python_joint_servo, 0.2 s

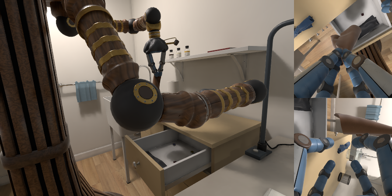R joints 89 36 -89 91 104 -99 -48, 497 -271 296, -16 91 -37, 64 38 67, 60, tips 0 -40 179, 40 0 179, 0 40 179, -40 0 179. L joints 13 96 -98 121 -92 83 26, 467 -97 479, 8 3 -100, 14 -99 -1, 0, tips 0 7 182, 11 -3 184, 1 -13 184, -12 0 182. Torso joints 463. Base. Camera 0 -781 494, 48 86 -18, 86 -50 -7
right.servo_j([1.557, 0.632, -1.550, 1.587, 1.820, -1.736, -0.843])
right.gripper.move(0.060)
right.move_thumb(0.000, -0.040, 0.179)
right.move_index(0.040, 0.000, 0.179)
right.move_middle(0.000, 0.040, 0.179)
right.move_ring(-0.040, 0.000, 0.179)
left.servo_j([0.223, 1.678, -1.703, 2.109, -1.614, 1.450, 0.457])
left.gripper.move(0.000)
left.move_thumb(0.000, 0.007, 0.182)
left.move_index(0.011, -0.003, 0.184)
left.move_middle(0.001, -0.013, 0.184)
left.move_ring(-0.012, 0.000, 0.182)
torso.move(0.463)
base.move(0.000, 0.000, 0.000)

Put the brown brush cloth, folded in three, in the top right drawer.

right.servo_j([1.547, 0.634, -1.545, 1.577, 1.826, -1.738, -0.947])
right.move_thumb(0.000, -0.039, 0.179)
right.move_ring(-0.041, 0.000, 0.179)
left.servo_j([0.230, 1.680, -1.704, 2.121, -1.624, 1.440, 0.333])
left.move_thumb(0.000, -0.011, 0.172)
left.move_index(-0.017, 0.000, 0.169)
left.move_middle(0.000, 0.015, 0.167)
left.move_ring(0.013, 0.000, 0.166)
